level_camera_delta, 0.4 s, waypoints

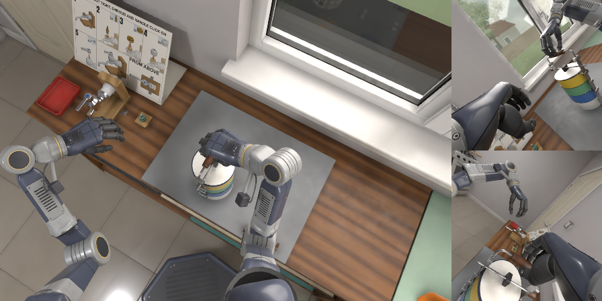R -30 849 285, -27 95 18, -82 -32 47, 15, tips 15 31 124, 21 61 125, 4 63 125, -12 60 121, -28 59 109. L -302 869 330, 38 89 24, -75 45 -48, 29, tips 15 -25 124, 21 -69 126, 4 -69 125, -12 -70 121, -27 -71 109. Base. Camera 1175, 1 94 33, 100 -1 0

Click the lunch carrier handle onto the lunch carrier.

R499508500500500500485t500517494i500490497m500495498r500497499l500500500 L500500500500500500501t500500500m500500500r500500500l500500500
